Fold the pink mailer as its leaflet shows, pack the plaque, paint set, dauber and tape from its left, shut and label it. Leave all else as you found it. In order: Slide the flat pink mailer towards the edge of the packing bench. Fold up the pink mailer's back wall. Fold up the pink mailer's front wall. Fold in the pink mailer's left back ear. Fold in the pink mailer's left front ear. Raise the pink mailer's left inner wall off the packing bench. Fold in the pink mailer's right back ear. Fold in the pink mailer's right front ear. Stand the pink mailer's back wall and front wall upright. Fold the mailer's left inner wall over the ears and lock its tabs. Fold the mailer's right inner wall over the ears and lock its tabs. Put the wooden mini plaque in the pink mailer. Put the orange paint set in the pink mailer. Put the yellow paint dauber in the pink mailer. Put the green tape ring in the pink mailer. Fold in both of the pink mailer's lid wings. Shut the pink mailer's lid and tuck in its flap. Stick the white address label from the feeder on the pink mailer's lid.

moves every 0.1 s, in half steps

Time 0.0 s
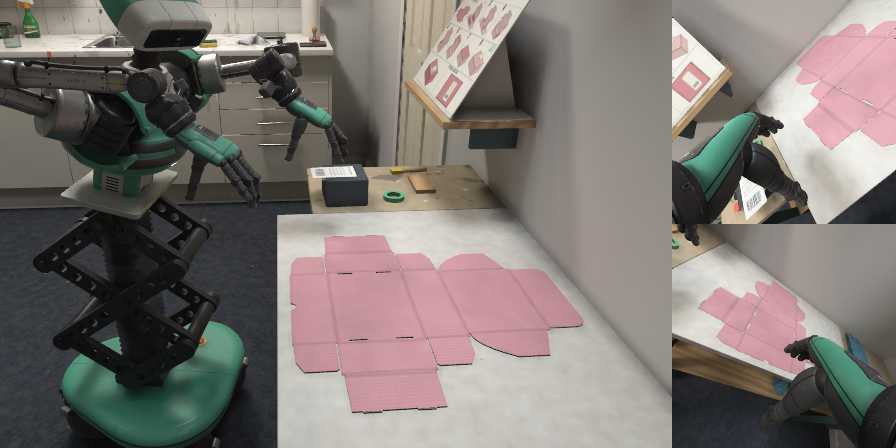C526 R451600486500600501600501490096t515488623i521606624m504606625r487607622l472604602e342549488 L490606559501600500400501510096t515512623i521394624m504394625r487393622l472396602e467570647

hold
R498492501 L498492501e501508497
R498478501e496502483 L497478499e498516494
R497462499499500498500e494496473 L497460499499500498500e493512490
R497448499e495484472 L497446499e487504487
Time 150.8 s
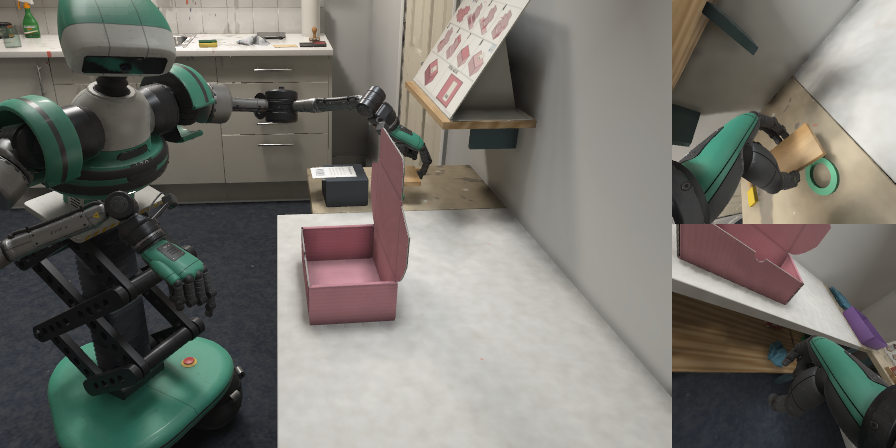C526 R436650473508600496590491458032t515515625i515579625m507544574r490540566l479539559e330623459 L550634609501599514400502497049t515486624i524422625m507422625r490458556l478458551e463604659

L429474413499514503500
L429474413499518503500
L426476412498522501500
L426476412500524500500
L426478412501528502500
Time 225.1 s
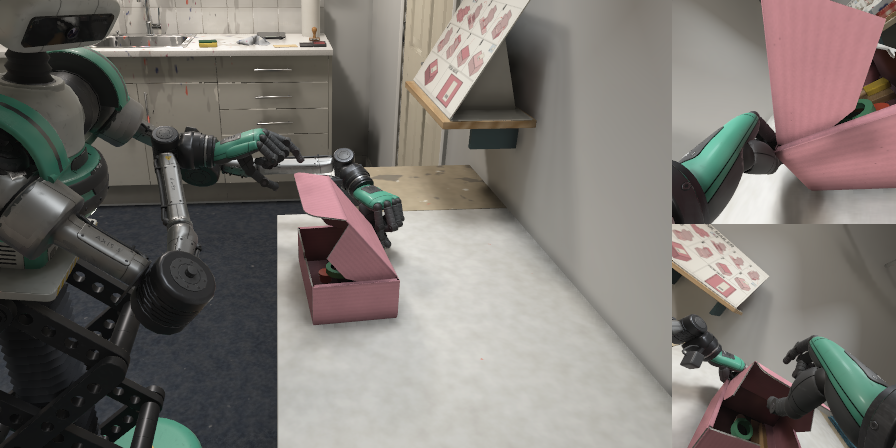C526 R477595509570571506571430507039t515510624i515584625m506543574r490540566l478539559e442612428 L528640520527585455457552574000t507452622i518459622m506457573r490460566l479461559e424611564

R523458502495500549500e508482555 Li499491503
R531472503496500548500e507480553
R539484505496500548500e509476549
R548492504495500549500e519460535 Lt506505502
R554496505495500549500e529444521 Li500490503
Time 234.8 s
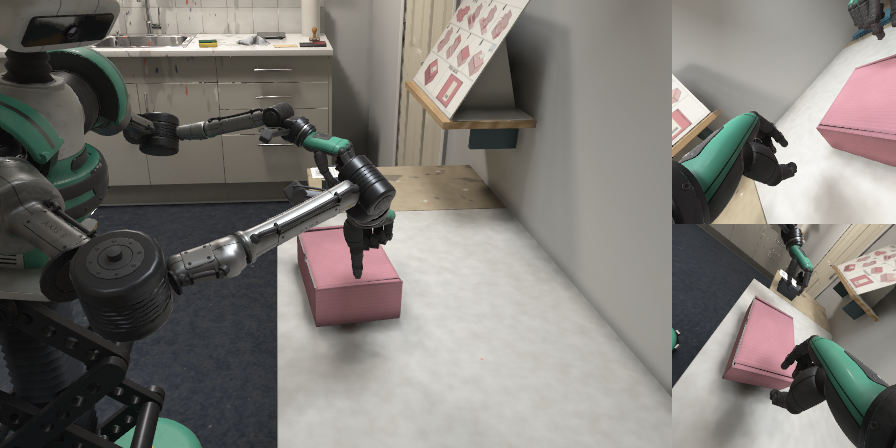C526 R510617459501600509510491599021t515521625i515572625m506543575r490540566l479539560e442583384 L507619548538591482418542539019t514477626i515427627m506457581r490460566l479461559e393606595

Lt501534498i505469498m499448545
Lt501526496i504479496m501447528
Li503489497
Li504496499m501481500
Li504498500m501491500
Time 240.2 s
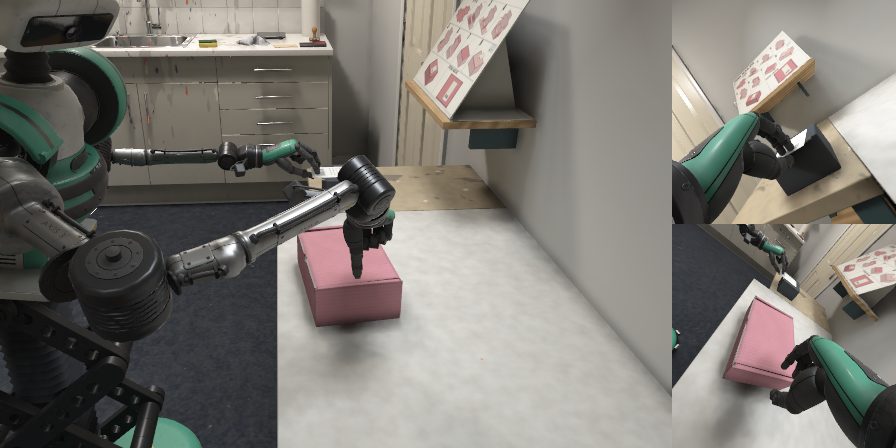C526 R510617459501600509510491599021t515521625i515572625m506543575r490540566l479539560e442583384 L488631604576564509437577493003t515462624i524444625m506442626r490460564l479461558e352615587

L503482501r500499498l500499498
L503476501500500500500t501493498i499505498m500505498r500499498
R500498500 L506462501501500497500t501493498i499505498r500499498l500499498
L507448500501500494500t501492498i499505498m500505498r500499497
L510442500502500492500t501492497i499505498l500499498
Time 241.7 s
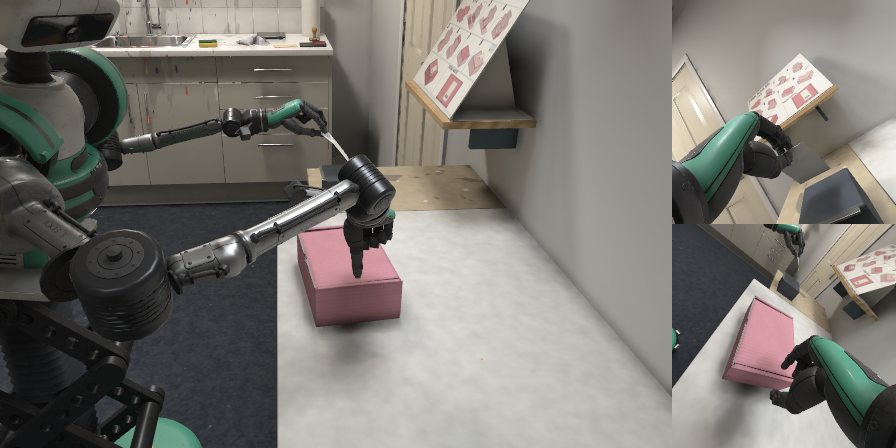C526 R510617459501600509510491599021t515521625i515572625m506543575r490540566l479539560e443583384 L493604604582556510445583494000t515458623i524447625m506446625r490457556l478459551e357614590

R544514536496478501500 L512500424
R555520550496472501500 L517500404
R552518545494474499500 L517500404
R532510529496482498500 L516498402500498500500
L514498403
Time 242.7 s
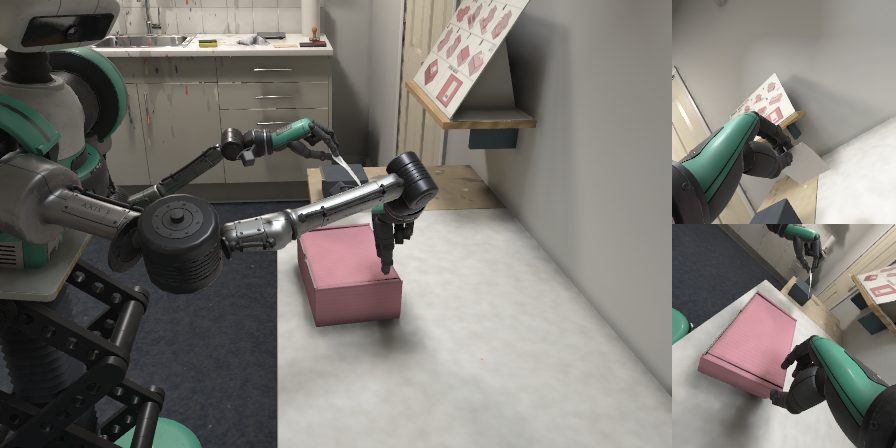C526 R521621469500600505490495599021t515521625i515572625m506543575r490540566l479539560e453582405 L500605558581557512444582492000t515458623i524447625m506446625r490457556l478459551e373639550

L508498405500496500500e516506470
L508500405e518504476
L507500403498498501500e522502483
R500500500 L507498403499498503500e528498491
L505498405501496502500e532496498
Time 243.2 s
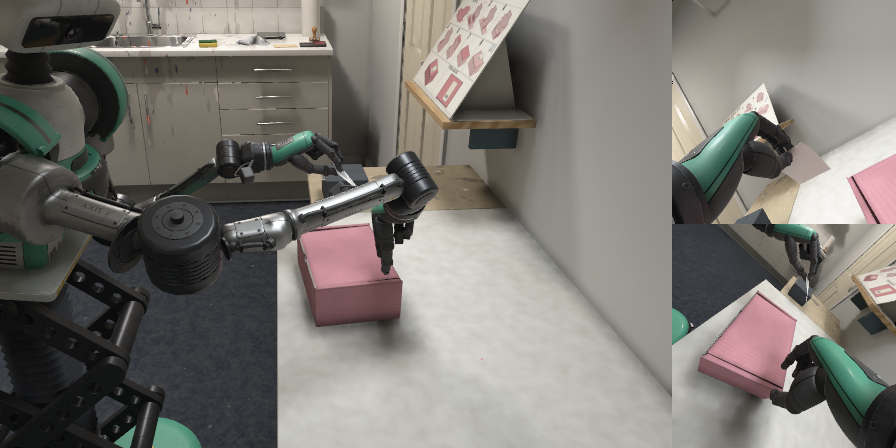C526 R521621469500600505490495599021t515521625i515572625m506543575r490540566l479539560e453582405 L502604534580558515443582490000t515458623i524447625m506446625r490457556l478459551e378640544

L505500405e539496505
L503500404500498500500e547494509
L503500404e557490510
L503498404498498501500e563484508
L503500404e570480503
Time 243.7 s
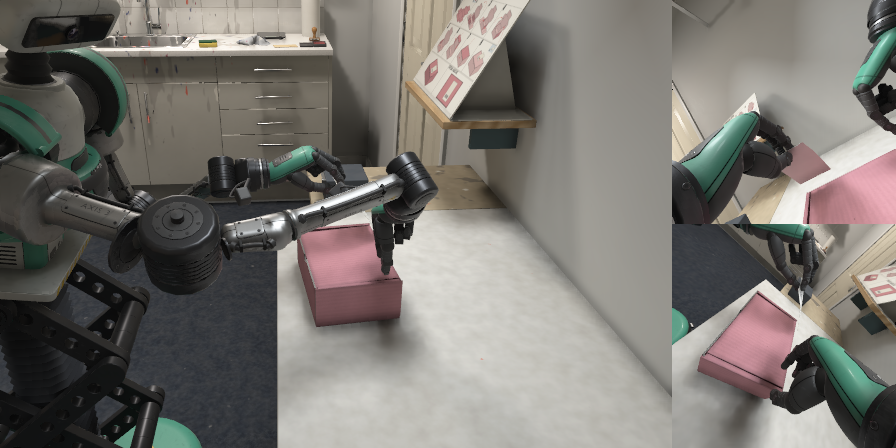C526 R521621469500600505490495599021t515521625i515572625m506543575r490540566l479539560e453582405 L502604511580558517443582489000t515458623i524447625m506446625r490457556l478459551e390638545

L500498403e577476499
L501500405501500502500e575474490
L503502411e556480469
L498516441e523492473
L493530476
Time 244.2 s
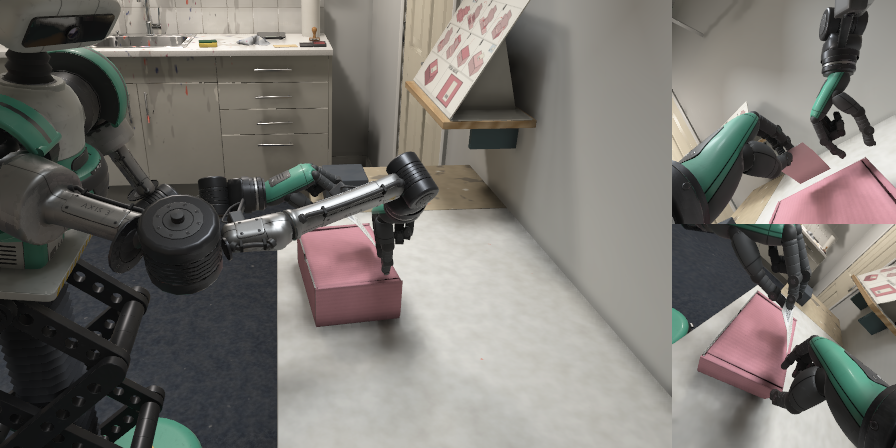C526 R521621469500600505490495599021t515521625i515572625m506543575r490540566l479539560e453582405 L503606487579558518443581488000t515458623i524447625m506446625r490457556l478459551e405633541

L492540498
L494542502
L493542500
L492542498
L488540496
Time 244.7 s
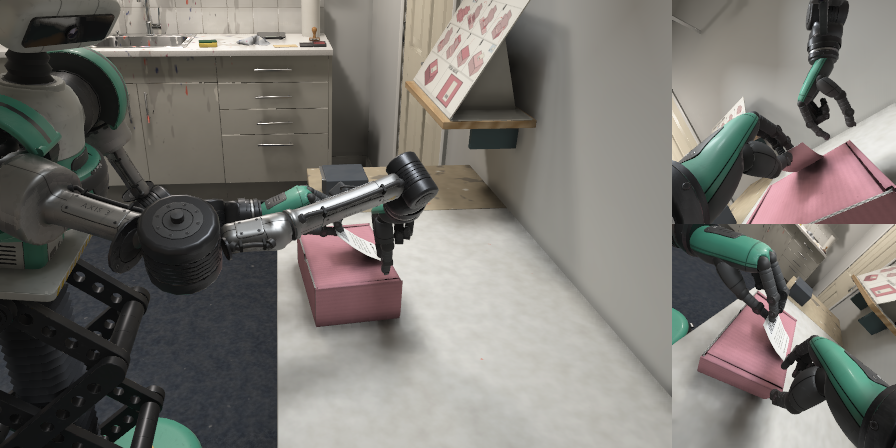C526 R521621469500600505490495599021t515521625i515572625m506543575r490540566l479539560e453582405 L501616487579558517443581488000t515458623i524447625m506446625r490457556l478459551e401635542

L486538497
L481536496
L478530496t499490497m500505498
L483520497
hold
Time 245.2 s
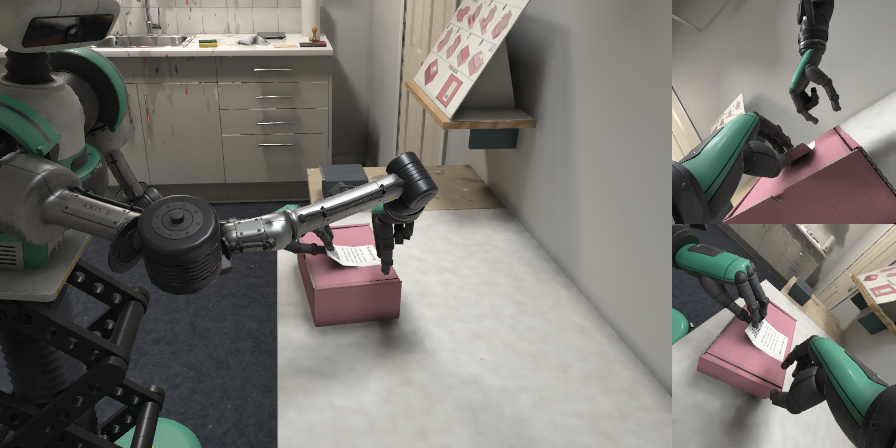C526 R521621469500600505490495599021t515521625i515572625m506543575r490540566l479539560e453582405 L497625486579558517443581488000t515458623i524447625m507446625r490457556l478459551e396636544

hold
hold
hold
hold
R498498501
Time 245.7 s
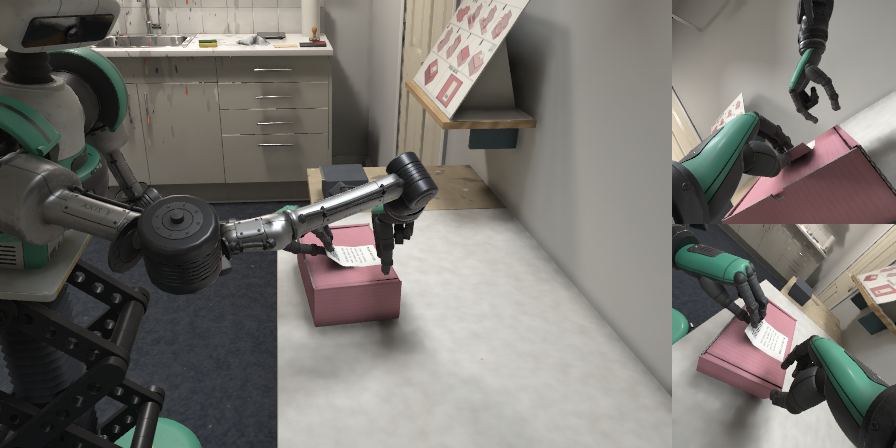C526 R521621469500600505490495599021t515521625i515572625m506543575r490540566l479539560e453582405 L497625486579558517443581488000t515457624i524447625m507446625r490457556l478459551e396636544

hold
hold
R499498498
hold
R498500504
R494504533498498501500e504494517
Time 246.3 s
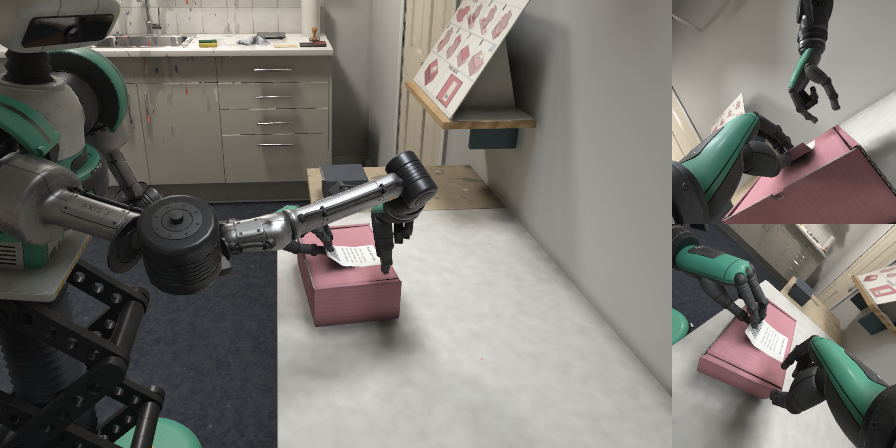C526 R521621469500600505490495599021t515521625i515572625m506543575r490540566l479539560e453582405 L497625486579558517443581488000t515457624i524447625m507446625r490457556l478459551e396636544

R486506565496496501500e510492532
R481506583494496499500
R480510581494496499500 L498500501
R485520571494496499500
R488532557
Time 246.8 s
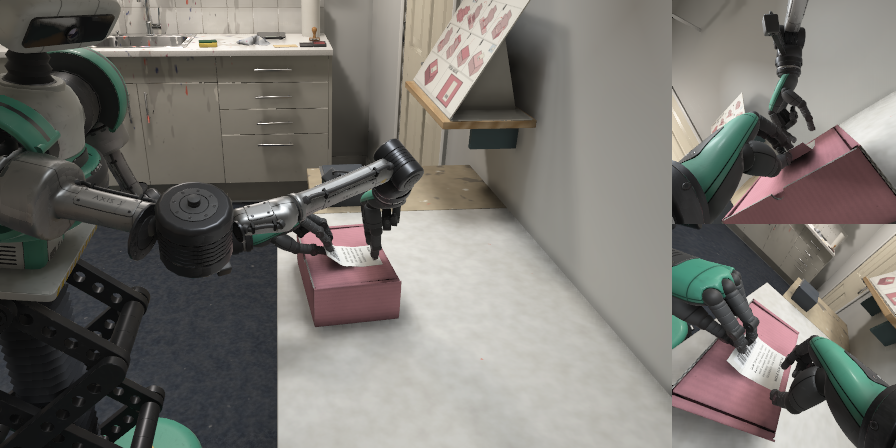C526 R517624486500600501486499599021t515521625i515572625m506543575r490540566l479539560e456581415 L497625486579558517443581488000t515457624i524447625m507446625r490457556l478459551e396636544

R491536533497498499500
R496530512
R500514500
R501510497
hold
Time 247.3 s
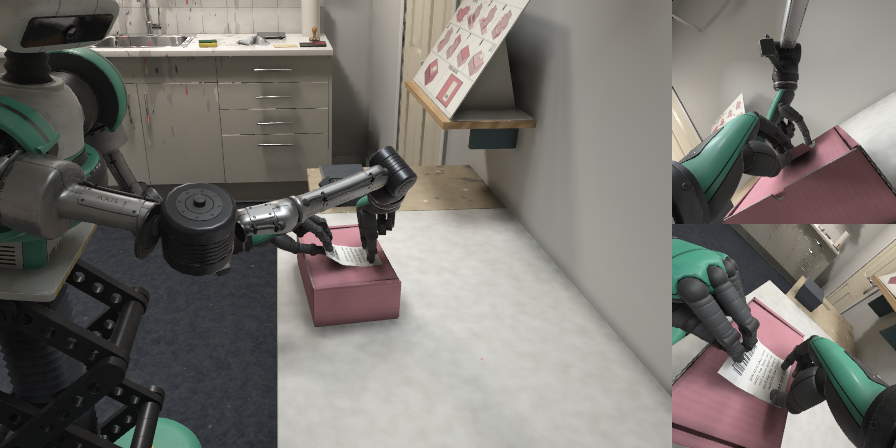C526 R516628491501600500485500599021t515521625i515571625m506543575r490540566l479539560e456583418 L496625486579558517443581488000t515457624i524447625m507446625r490457556l478459551e396636544

hold
Ri500502501 L504496502496500515500e508496494
L508492502493500529500
Ri500503501 L511488502492500534500
L509490503493500536500e529492478
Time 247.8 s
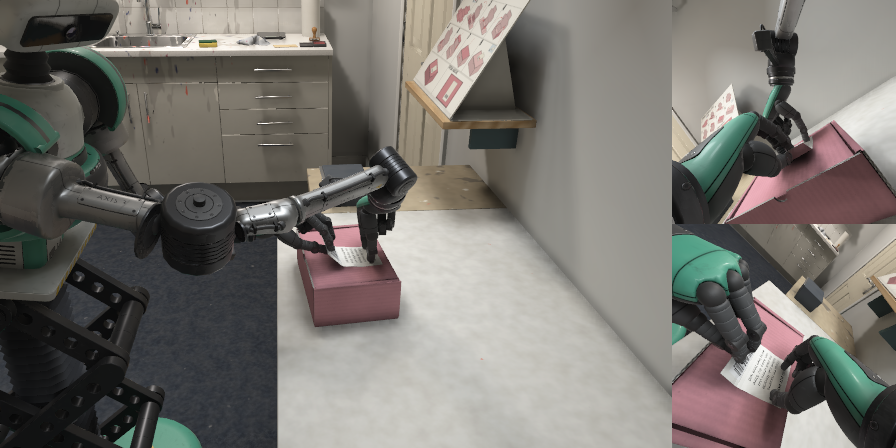C526 R516628491501600501485499599021t515521625i515571625m506543575r490540566l479539560e456583419 L497624486569571515431571486000t515457624i524447625m507446625r490457556l478459551e398636541

L509490503493500536500e544484490
L511492502493500536500t500493497i499505498m499504498e552478494
Ri500503500 L511494502493500536500t500497499i500502499m500501499e554474495
Ri499504500 L511494502493500536500t500501500i500499500m500499500e554470495
L511494502491500537500t500501500i500498500m500498500e554468495
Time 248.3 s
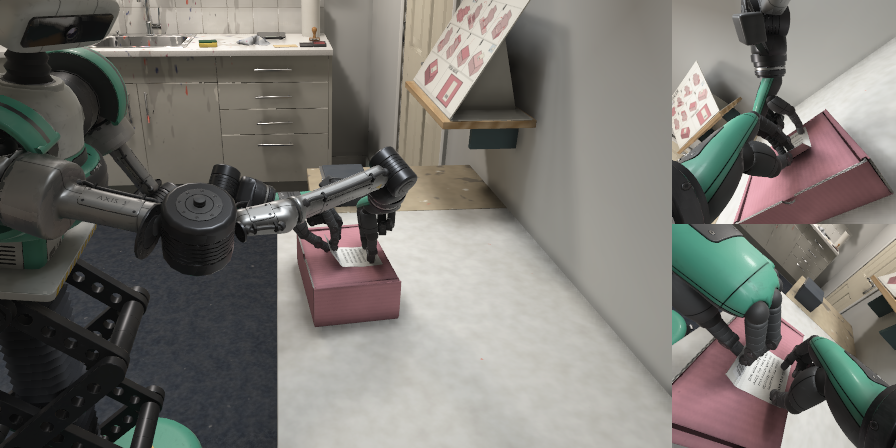C526 R516628491501600500485500599021t515521625i515571625m506543575r490540566l479539560e456583418 L498623486547588511414548482000t515458624i524446625m506446625r490457556l478459551e410630539

L511494502492500534500i500499500m500499500e550468495
L508496502496500522500t500501500i500499500m500499500e531478496
Lt500504500i500496500m500496500
Ri499504501 Lt500513500i500490500m500490500r500501502l500500503
Lt501515500r500502506l500501503
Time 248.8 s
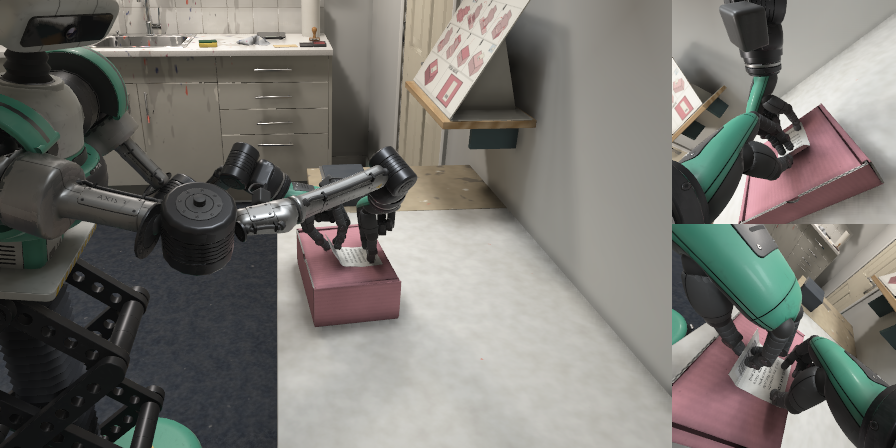C526 R516628491501600500485500599021t515521625i515572625m506543575r490540566l479539560e456583419 L499623486529596507406529481003t514461624i524443625m507442625r490457556l478459551e417626538

Rt500500499 Lt501514500i500494501r500501505l501502506
Lt501510500l501501503
Lt501504500r500500502
L500500500t500497501r500500502l500500502
Rt500500501 L494500499t500495501
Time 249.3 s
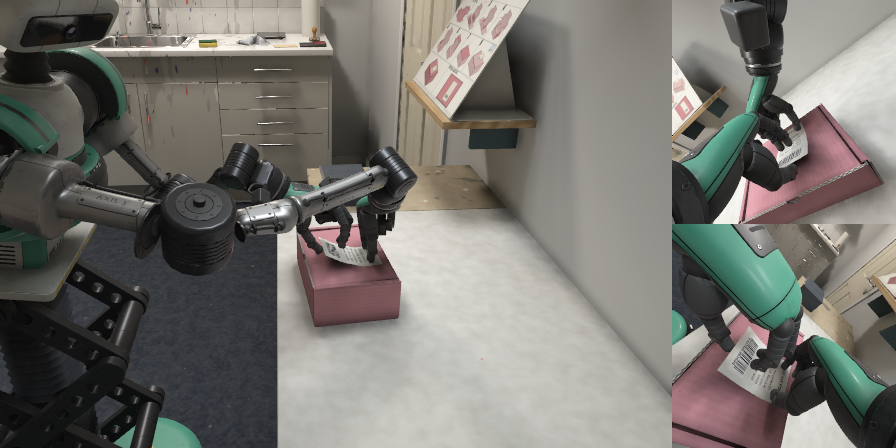C526 R516628491500600501485500599021t515522624i515572625m506543575r490540566l479539560e456583418 L499623486529596507406530481027t515476624i524435626m507435625r490459563l478460556e417626538

L487498499r500500502
Ri499505501 L484498498r500500502l500500502
L483498497
L483498497r500501501l501500501
L484498498
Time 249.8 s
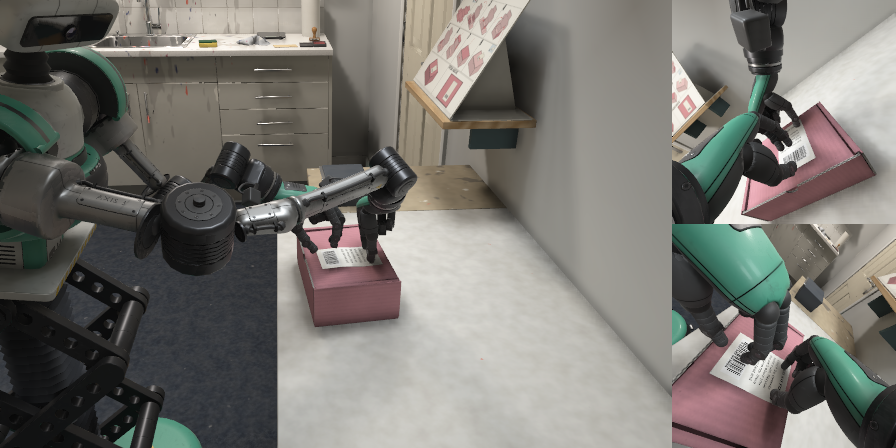C526 R516628491500600501485500599021t515522625i515572626m506543575r490540566l479539560e456583418 L495622486529595507407530481023t516472625i524435626m507435625r490459565l478461559e415627538

L492500498r500501501
hold
Rt500499499i500505500
hold
Rt500499500 L500496507
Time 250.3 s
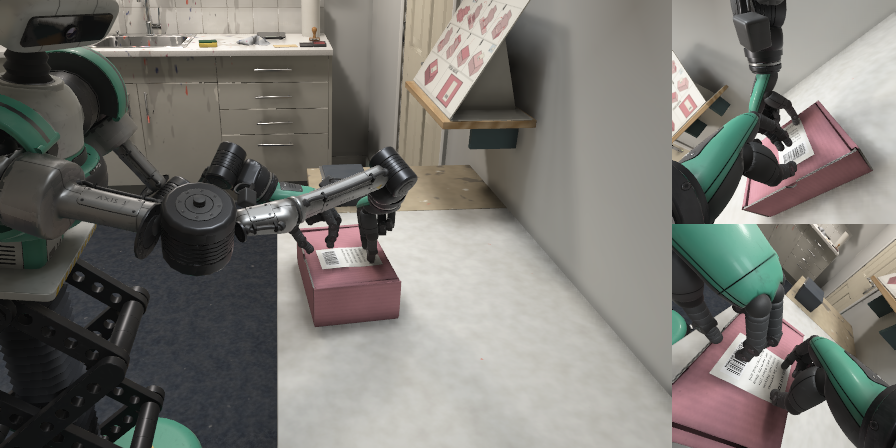C526 R516628491500600501485500599022t515521624i515572625m506543575r490540566l479539560e456583418 L494622485529596507406530481023t515473625i524435626m507435625r490460566l479460559e415627538

L495476539498502501500
R499506498 L492456578498504501500e501496555
R500492500498498501500t500501500i499502500 L494458605499510503500e495490585
R496478501t501507499i501494499m500500498r500500499l500500499 L498472615501516504500e482492594
R466476496500498500500t501513498i501486498m500500497r500500497l500500497 L500482618499520506500
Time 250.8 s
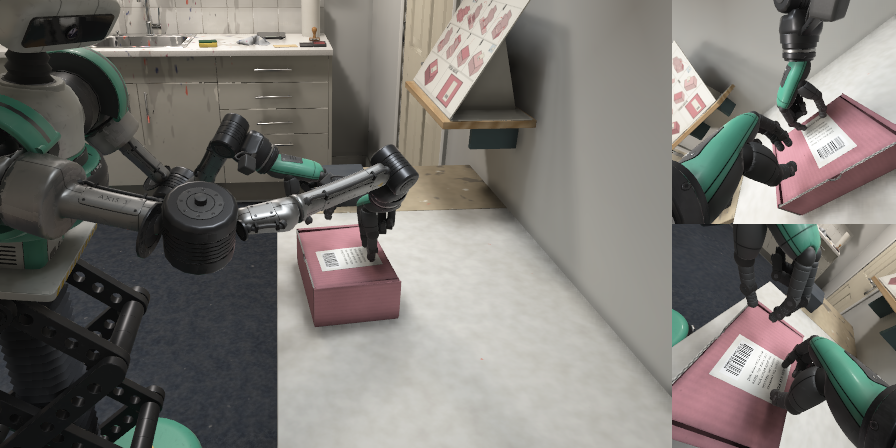C526 R516627491500600500484500599021t515523624i515574625m506543574r490540566l479539560e456582418 L493614504528596505405528487023t515473625i524435626m507434625r490460566l479460559e413626553

R436490488t501515497i502484497m500500497l501500497 L499484616499520506500
R445514487t499494501i499504501m500500501r500500501l500500501 L500484614501520504500
R476530492500500500500t499489502l500500502e492512477 L501486615501520504500
R497526499 L503488619499520506500
R501508502 L503488621499520506500
